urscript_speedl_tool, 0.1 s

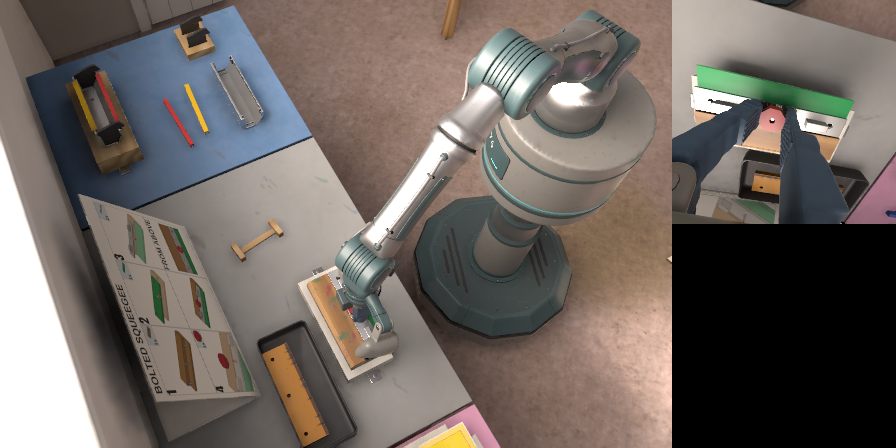R 60 1200 433, 1 100 0, 39 0 -92, 28. Base. Camera 2111, 1 88 47, 100 -1 0

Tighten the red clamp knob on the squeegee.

speedl(in_tool([-0.032, -0.003, 0.003, -0.03, -0.02, 2.11]), a=5)
rq_move(255)
set_base([0.000, 0.000, 0.00])
